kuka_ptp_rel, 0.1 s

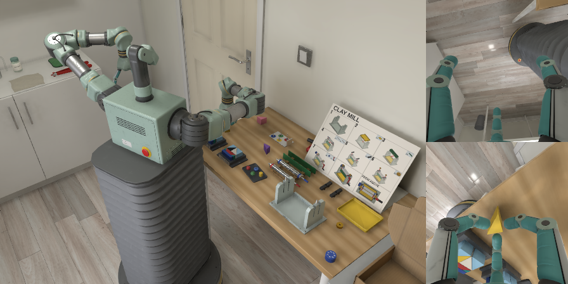R joints 81 11 -97 74 -125 95 -59, 549 -24 31, 0 0 -100, 7 -100 0, 27, tips 0 -21 133, 19 11 132, -18 10 133. L joints 0 114 21 134 -92 105 -75, 278 358 304, 0 0 -100, 0 -100 0, 142, tips 0 82 147, 71 -41 147, -71 -41 147. Torso joints 358. Base. Camera -839 -939 1187, 64 47 -60, 57 -82 -4

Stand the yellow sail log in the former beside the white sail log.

R: GRIP(23.2)
R: SET_thumb({thumb_x 0.0, thumb_y 0.9, thumb_z 0.8})
R: SET_index({index_x 1.3, index_y 0.7, index_z 1.0})
R: SET_middle({middle_x -1.5, middle_y 0.8, middle_z 1.9})
